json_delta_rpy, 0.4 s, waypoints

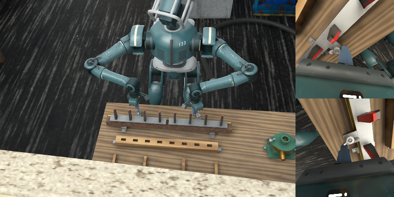R 374 -195 101, 1 1 -100, 99 -12 1, 0. L 382 152 102, 0 1 -100, -82 -58 -1, 0. Base. Camera 1462 128 1589, -61 -14 -78, -14 99 -7

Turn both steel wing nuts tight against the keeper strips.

{"right": {"position": {"x": 19.1, "y": 39.8, "z": -0.2}, "rotation": {"roll": -0.2, "pitch": 0.5, "yaw": 10.3}}, "left": {"position": {"x": -11.0, "y": 43.3, "z": -1.2}, "rotation": {"roll": -0.4, "pitch": 0.3, "yaw": 10.3}}, "base": {"forward": 0.0, "left": 0.1, "turn_left": 0.0}}
